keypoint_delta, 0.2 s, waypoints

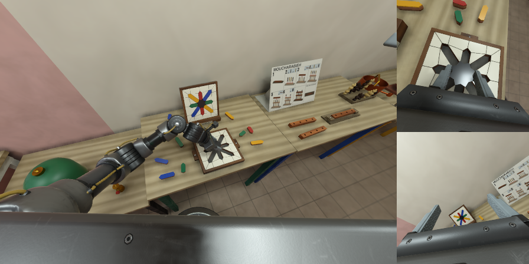R 419 120 290, -24 16 96, 90 41 16, 110. L 99 624 379, 58 79 20, 32 0 -95, 52. Base. Head 1 53. Camera 1486, 0 80 60, 100 0 0

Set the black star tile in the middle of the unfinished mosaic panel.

R498499500501500499501500500 L500503501496500510505500487 B500500500 E499500
